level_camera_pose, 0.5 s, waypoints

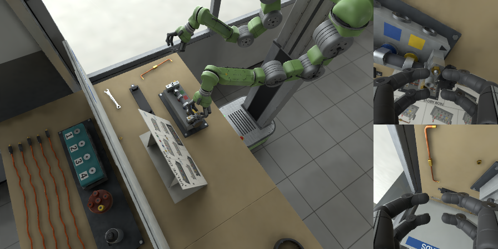R -64 919 981, -65 74 -17, 57 33 -75, 18, tips 19 -17 130, 18 17 131, -18 17 131, -18 -17 131. L 85 993 573, -20 94 -27, 81 0 -58, 17, tips 18 17 130, 18 -17 131, -18 -16 130, -18 16 130. Base. Camera 1119, 3 89 46, 100 -3 0
R484730495435574483557533425018t500500500i500500500m500500500r500500500 L521748393480594473581500442017t500500500i500500500m500500500r500500500 B500500500

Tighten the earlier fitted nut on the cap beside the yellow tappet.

L522748392489594468595500468017
